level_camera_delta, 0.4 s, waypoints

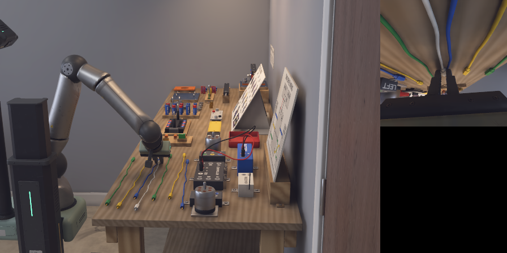R -131 651 1932, 8 70 71, -99 0 12, 10. Base. Camera 670, 0 26 97, 100 2 0

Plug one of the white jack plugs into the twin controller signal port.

R502483500494495496490 B500500500
